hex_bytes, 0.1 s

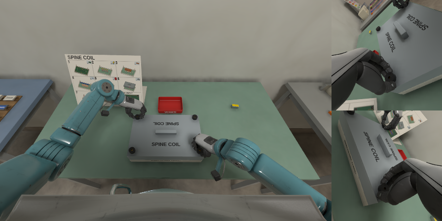R 147 564 204, 1 100 0, -54 1 84, 19, tips 16 29 124, 24 63 125, 6 64 125. L -147 565 383, -2 100 -1, -98 -2 -19, 20, tips 14 -29 124, 24 -64 125, 6 -63 125. Base. Head 0 53. Camera 667, 0 80 60, 100 0 0

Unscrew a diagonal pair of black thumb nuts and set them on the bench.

8027F88048007F556BF428008008008008008008008008008037FD80180280256FF438008008007FE8127F880180E7F6800800800800800
